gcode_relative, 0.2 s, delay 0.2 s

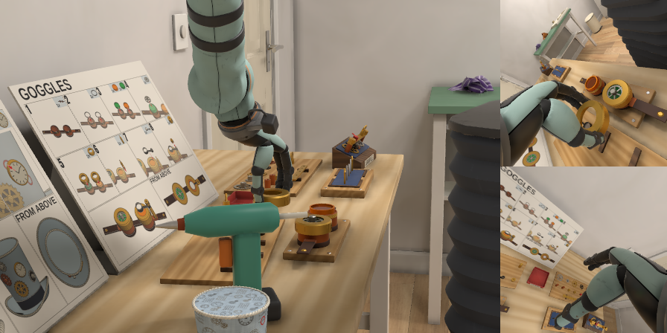R 405 2 406, 0 0 -100, 100 0 0, 81, tips 13 -10 103, 18 89 104, 3 90 105. L 389 204 91, 0 0 -100, -3 100 0, 48, tips 13 -9 105, 20 -70 106, 5 -69 105. Camera -214 1082 374, 57 -79 -22, -81 -58 -3

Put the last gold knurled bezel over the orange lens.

T1 G91 G1 X0.2 Y-0.4 Z-0.1
T2 G91 G1 X-8.4 Y-31.0 Z-0.6 A-0.3 B0.1 C7.2 S33.5
